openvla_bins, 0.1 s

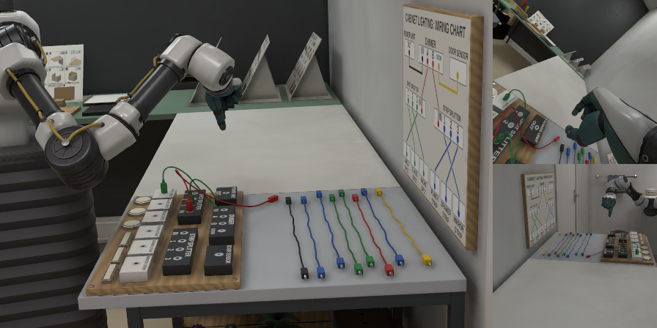R -54 -100 1610, 15 78 60, -3 -61 79, 12, tips 15 28 124, 15 66 126, 7 43 74, -10 40 66, -22 39 60. Base. Camera 1363, -6 -97 -25

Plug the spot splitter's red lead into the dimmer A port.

136 132 138 127 122 108 30 128 128 128 128 128 128 128 128 128 128 128 128 128 128 128 128 128 128
